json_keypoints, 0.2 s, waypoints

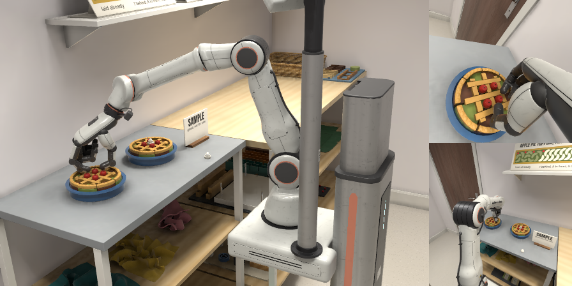R 635 239 915, 0 -1 -100, 71 71 -1, 13, tips 24 42 155, 25 91 157, 9 62 105, -14 57 93, -31 56 84. Base. Camera -468 1327 1564, 48 -80 -35, -86 -50 -4
{"arm": {"points": [635.3, 240.3, 1035.2, 622.9, 227.7, 915.3, 646.5, 251.2, 915.0], "thumb": [24.3, 41.8, 154.5], "index": [24.6, 91.3, 156.7], "middle": [9.3, 61.6, 105.1], "ring": [-13.9, 57.4, 93.5], "little": [-30.7, 56.1, 83.9]}, "base": [0.0, 0.0, 0.000]}

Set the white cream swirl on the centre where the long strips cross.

{"arm": {"points": [633.4, 236.1, 1050.9, 620.9, 223.1, 931.1, 644.6, 247.2, 930.8], "thumb": [24.4, 41.9, 154.5], "index": [24.6, 91.2, 156.6], "middle": [9.2, 61.8, 105.3], "ring": [-13.9, 57.4, 93.6], "little": [-29.7, 55.0, 84.5]}, "base": [-0.1, 0.0, 0.000]}
